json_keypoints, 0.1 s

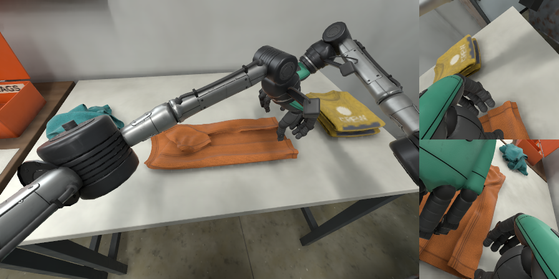R 619 -252 70, 0 1 -100, 0 100 1, 36, tips 15 21 125, 21 72 126, 4 72 125, -13 73 122, -28 74 109. L 487 -247 79, -1 2 -100, -20 98 2, 35, tips 15 -21 124, 21 -72 126, 4 -72 125, -13 -72 122, -28 -75 110. Base. Head -4 36. Camera 176 -7 422, 67 -5 -74, -7 -100 1
{"right": {"points": [619.1, -253.4, 190.1, 619.1, -280.1, 69.9, 619.1, -224.6, 70.4], "thumb": [15.3, 21.3, 124.7], "index": [21.1, 71.7, 125.7], "middle": [4.0, 72.0, 125.3], "ring": [-12.7, 72.8, 121.8], "little": [-27.9, 74.0, 109.4]}, "left": {"points": [487.8, -248.9, 199.3, 481.5, -219.9, 79.8, 492.6, -274.0, 78.9], "thumb": [15.0, -21.5, 124.5], "index": [20.9, -71.8, 125.5], "middle": [4.2, -71.7, 125.0], "ring": [-12.7, -72.5, 121.5], "little": [-27.7, -74.7, 109.6]}, "base": [0.0, 0.0, 0.000], "head": [-0.068, 0.630]}

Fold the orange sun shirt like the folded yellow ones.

{"right": {"points": [618.5, -252.4, 181.6, 618.4, -279.2, 61.4, 618.4, -223.7, 61.9], "thumb": [15.5, 21.1, 124.7], "index": [21.1, 71.8, 125.7], "ring": [-12.7, 72.9, 121.7], "little": [-27.8, 74.2, 109.4]}, "left": {"points": [488.8, -253.2, 187.9, 482.7, -225.2, 68.1, 493.3, -279.3, 67.6], "thumb": [15.1, -21.4, 124.5], "ring": [-12.6, -73.0, 121.5], "little": [-27.6, -74.9, 109.6]}}
